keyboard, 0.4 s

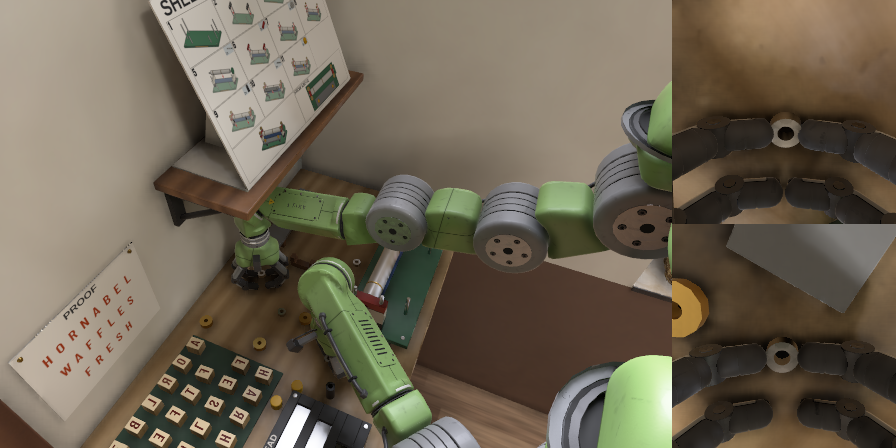R -153 862 667, 0 100 1, 99 0 12, 16, tips 18 -16 130, 18 15 129, -18 15 129, -18 -15 129. L 20 860 479, 9 99 5, -45 0 89, 12, tips 18 15 129, 18 -14 129, -18 -8 127, -18 9 127. Base. Camera 1678, 1 71 71, 100 -2 0

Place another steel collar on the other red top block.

R> x16 thumb 0 4 0 index 0 -4 -1 middle 0 -4 -1 ring 0 3 0 L> r8 x12 thumb 0 -1 -1 index 0 2 0 middle 0 1 0 ring 0 -1 0
